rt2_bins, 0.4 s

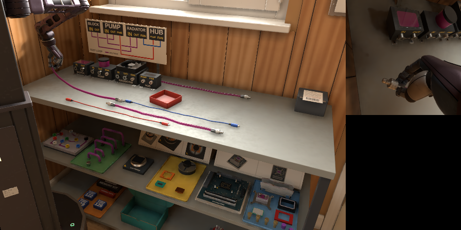R 447 -298 78, 12 44 -89, -24 -86 -45, 7, tips 9 28 104, 20 46 106, 6 49 106, -9 36 47, -18 35 43. Base. Camera -1130 -87 592, 75 -45 -48, -51 -86 2

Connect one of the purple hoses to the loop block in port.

0 126 126 126 127 130 71 255 128 128 128 128 128 128 128 128 128 128 128 128 128 128 128 128 128 128
